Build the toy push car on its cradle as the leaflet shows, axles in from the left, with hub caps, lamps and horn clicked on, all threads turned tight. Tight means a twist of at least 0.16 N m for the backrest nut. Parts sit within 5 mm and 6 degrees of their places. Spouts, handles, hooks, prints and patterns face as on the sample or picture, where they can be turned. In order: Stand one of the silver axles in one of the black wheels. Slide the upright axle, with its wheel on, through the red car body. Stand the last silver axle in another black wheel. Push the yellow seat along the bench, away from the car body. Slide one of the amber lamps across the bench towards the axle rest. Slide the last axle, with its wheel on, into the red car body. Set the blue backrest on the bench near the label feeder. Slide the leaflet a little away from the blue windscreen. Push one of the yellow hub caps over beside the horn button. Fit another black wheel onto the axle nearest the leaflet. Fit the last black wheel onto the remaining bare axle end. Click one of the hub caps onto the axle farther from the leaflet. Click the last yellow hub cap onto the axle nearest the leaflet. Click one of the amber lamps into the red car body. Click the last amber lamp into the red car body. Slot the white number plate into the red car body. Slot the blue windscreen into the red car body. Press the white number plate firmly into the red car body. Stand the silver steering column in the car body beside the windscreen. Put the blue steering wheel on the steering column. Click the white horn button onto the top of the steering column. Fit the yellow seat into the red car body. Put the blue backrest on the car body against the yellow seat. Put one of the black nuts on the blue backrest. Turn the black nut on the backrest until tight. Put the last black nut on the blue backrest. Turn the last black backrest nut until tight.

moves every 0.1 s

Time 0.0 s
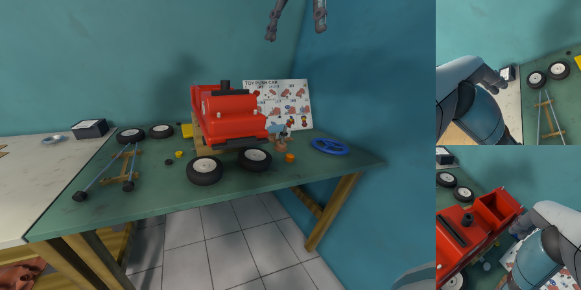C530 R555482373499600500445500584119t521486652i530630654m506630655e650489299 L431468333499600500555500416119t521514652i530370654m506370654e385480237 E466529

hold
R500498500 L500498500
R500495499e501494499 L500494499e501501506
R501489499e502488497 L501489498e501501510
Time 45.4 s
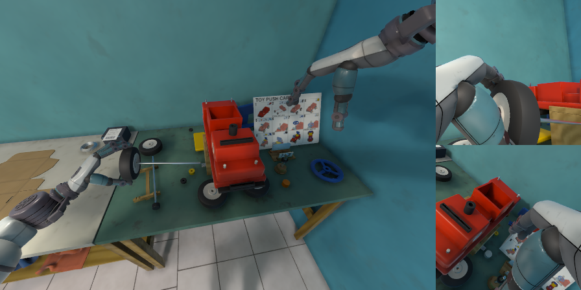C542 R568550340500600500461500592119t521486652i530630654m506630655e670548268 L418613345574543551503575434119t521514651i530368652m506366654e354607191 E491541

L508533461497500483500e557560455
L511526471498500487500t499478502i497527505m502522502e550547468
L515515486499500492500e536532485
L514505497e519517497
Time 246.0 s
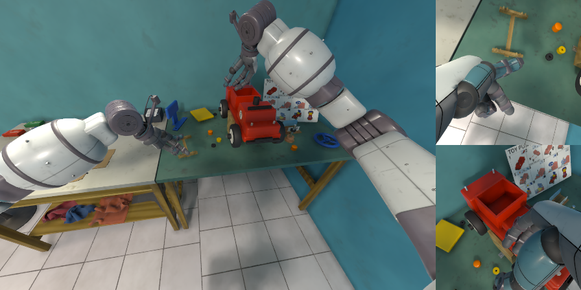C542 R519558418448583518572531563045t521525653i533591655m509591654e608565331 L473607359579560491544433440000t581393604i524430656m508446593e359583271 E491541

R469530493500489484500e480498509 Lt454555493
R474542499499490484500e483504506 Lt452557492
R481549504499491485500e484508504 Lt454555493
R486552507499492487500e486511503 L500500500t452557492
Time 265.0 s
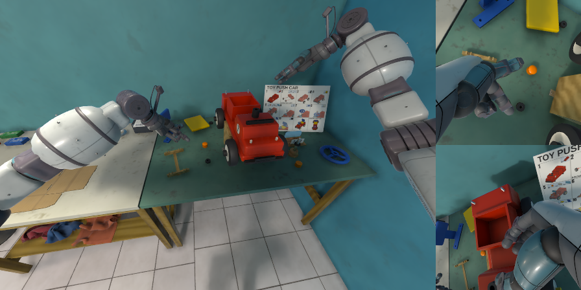C542 R576549421420548465503562579044t521526653i533590655m509591654e629563319 L470607381580560492545433441000t581392604i524429656m508446593e367583281 E491541

Lt455555493i499499499 B560477500
Lt454556492 B556479500
Lt453557492 B549482499
Lt453557491 B540485499
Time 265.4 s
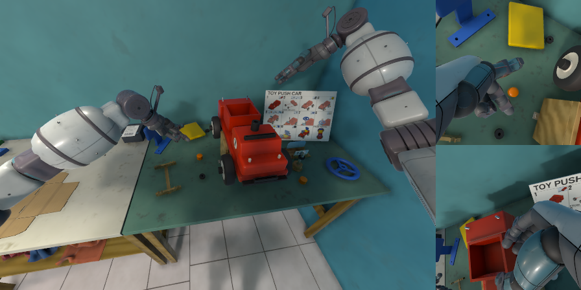C542 R576550421420548465503562578044t521526653i533590655m509591654e629563318 L470608381580560492545432441000t581393604i524429656m508446593e367583280 E491541

Lt454555493 B529489500
Lt452557492 B518493501
Lt454555493
Lt452557492i500499499
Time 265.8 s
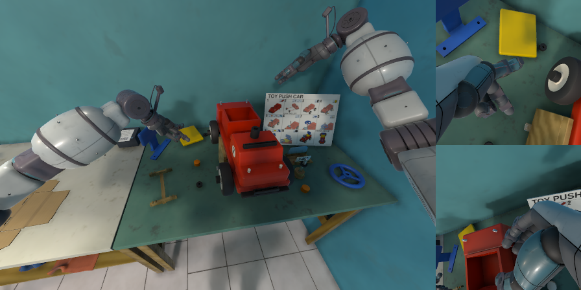C542 R576550421420548465502562578044t521526653i533590655m509591654e629563318 L470608381580560492545432441000t581393604i524429656m508446593e367583280 E491541

Lt452557491
Lt453556492
Lt453555492
Lt453555493
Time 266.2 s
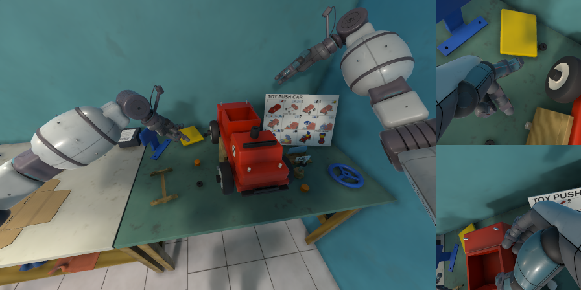C542 R576549421420548465503562579044t521526653i533590655m509591654e629563319 L470607381580560492545433441000t581393604i524429656m508446593e367583281 E491541

Lt453555493
Lt451557492
Lt451557491
Lt455554491
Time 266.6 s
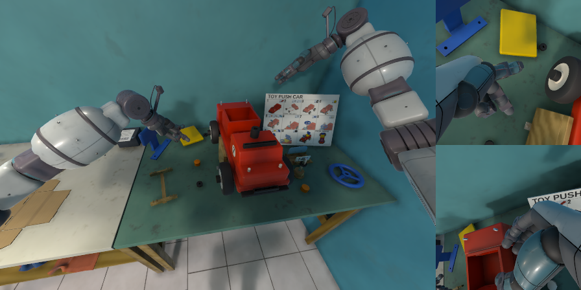C542 R576549421420548465503562579044t521526653i533590655m509591654e629563319 L470607381580560492545433441000t576395610i524429657m508446593e367583281 E491541

Lt460552486i499500499
Rt500498501i500503501m500498500 Lt460552486i499500499
Rt500489502i498513502m499487493 Lt457554491
Rt500475502i495525502m498470472 Lt454556492i498500499
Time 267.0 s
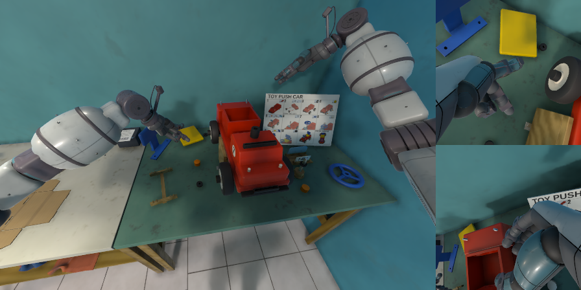C542 R576550421420548465503562579045t521525653i533592655m509589654e629563318 L470607381580560492545433441000t581393604i524429656m508446593e367583281 E491541

Rt500468499i492529499m499466449 Lt455555493
Rt501473498i493522498m502477452 Lt455554493i499500499
Rt501482497i493516496m502492471 Lt455555493i499499499
Rt500491498m500500486 Lt453556492
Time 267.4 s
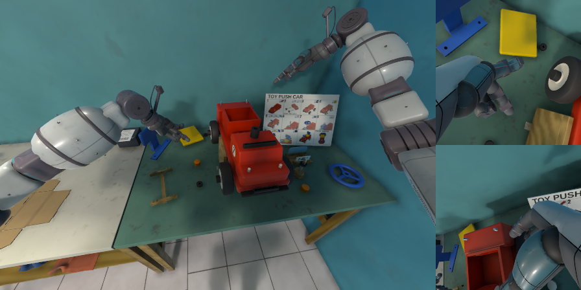C542 R576550421420548465503562579079t522490653i525625654m508553600e629563319 L470607381580560492545433441000t581392604i524430656m508446593e367583281 E491541

Lt453557492
Rt500501501i499500500 Lt454555493
R501505499501500499500t500505501i499496501 Lt452557492
R502513497503500497500t500509501i499493501 Lt454555493
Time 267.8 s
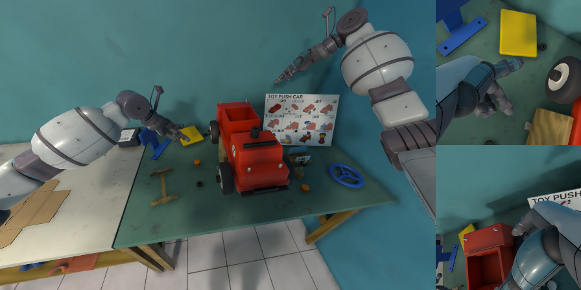C542 R576550421420548465503562579084t522487652i522629653m508554593e629563318 L470607381580560492545433441000t581393604i524430656m508446593e367583281 E491541

R503524494505501496500t500511501i500491501 Lt452557492
R504533492506501494500t500512501i500490501 Lt452557491i500499500
R506539491507501493500i500490500 Lt453556492
R505541491508501492500i500489500 Lt453555492
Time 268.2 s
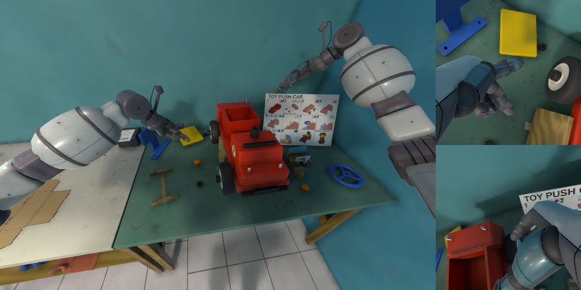C542 R578563419424558471509554584062t522502655i522616655m508554593e636571311 L470607381580560492545433441000t581393604i524430656m508446593e367583281 E491541

R505542490508502492500t500501498i500489500 Lt453555493
R505542490508501492500t500504499i500489500 Lt453555493
R506543490508501492500t500508499i500489500e521514472 Lt451557492
R506543490508501492500t500510500i500489500e521512471 Lt451557491
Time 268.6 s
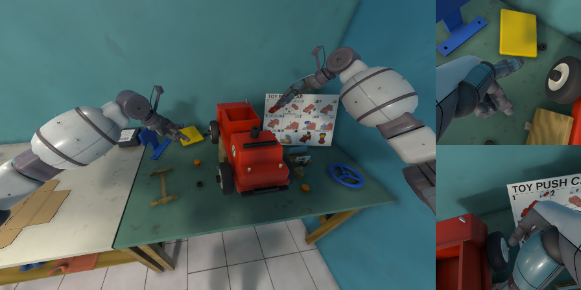C542 R580582415431570480516542589051t522507653i522602655m508554593e644579300 L470607381580560492545433441000t580393605i524429656m508446593e367583281 E491541

R505543490508502493500t499511500i500489500e519511472 Lt455554491
R504543490508501493500t500511500i500495500 Lt460552486i499500499
R505542490509501492500t500510500i500496500 Lt460552486
R505543490509501492500t500498500i500499500 Lt457554491
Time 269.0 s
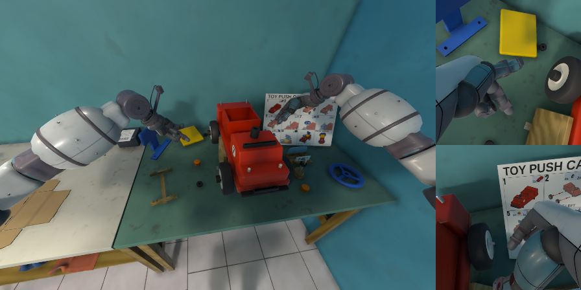C542 R583600412440579490522528593034t522519653i522593655m508554593e651583288 L470607381580560492545433441000t581393604i524429657m508446593e367583281 E491541

R505543490508502492500t500506499i501489498m500500498 Lt454556492i498500499
R505543489508502492500t499500500i500498500m500500499 Lt455555493
R504543490508501492500t500505500m500500501 Lt455554493i499500499
R504543490508501492500i500502501m500500501 Lt455555493
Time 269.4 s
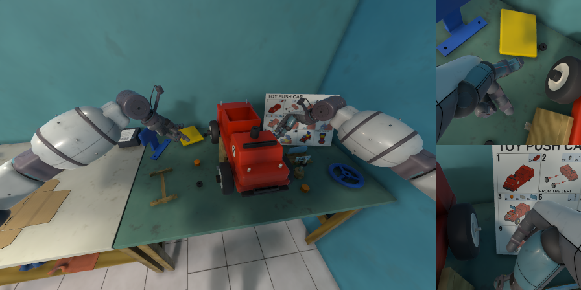C542 R585619408449586502527514595030t521521653i522589654m508554592e656586278 L470607381580560492545433441000t581392604i524429656m508446593e367583281 E491541

R504541490508501493500t501513498i501489498m500500498 Lt453556492i499499499
R504537491507501494500t500501500i500501500m500501500 Lt453557492
R503528493506501495500t500501500m500500501e505503488 Lt454555493
R502519495504501496500 Lt452557492
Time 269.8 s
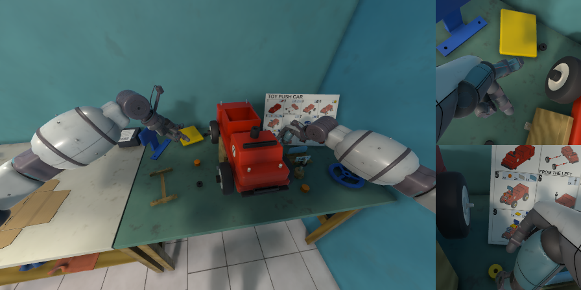C542 R587633405457589510529503596022t522528653i523585654m508554592e659589271 L470607381580560492545433441000t581393604i524430656m508446593e367583281 E491541

R501510498 Lt454555493
R500504499t500499500 Lt452557492
R500501500 Lt452557492i500499500
Lt453556492
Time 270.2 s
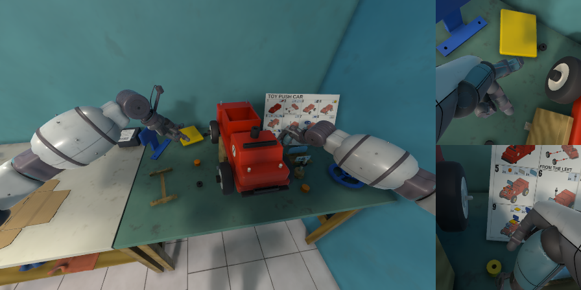C542 R587637404459590513530500596027t521525653i522590655m508554593e659589270 L470607381580560492545433441000t581393604i524430656m508446593e367583281 E491541

Lt453555492
R498506502 Lt453555493
R494515505 Lt453555493
R490522506 Lt451557492
R489524506 Lt451557491
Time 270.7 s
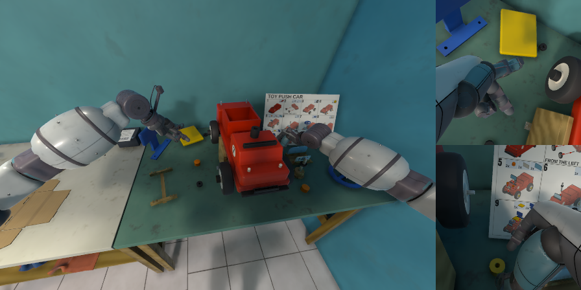C542 R585642406459590513530500596027t521525653i522590655m508554593e657593272 L470607381580560492545433441000t580393605i524429656m508446593e367583281 E491541

R490522504 Lt455554491
R492517502 Lt460552486i499500499
R495511501 Lt460552486
Lt457554491
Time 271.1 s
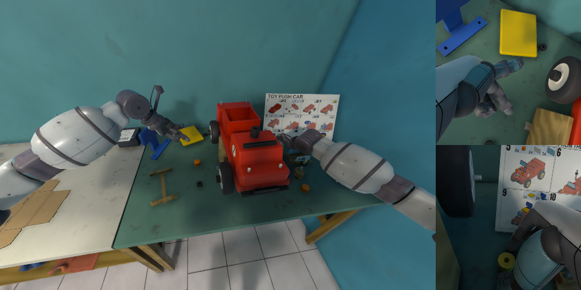C542 R582649407459590513530500596027t521525653i522590655m508554593e653598273 L470607381580560492545433441000t581393604i524429657m508446593e367583281 E491541

Lt454556492i498500499
Lt455555493
Lt455554493i499500499
Rt500503500i500497500 Lt455555493
Rt500504500i500495500 Lt453556492i499499499
Lt453557492
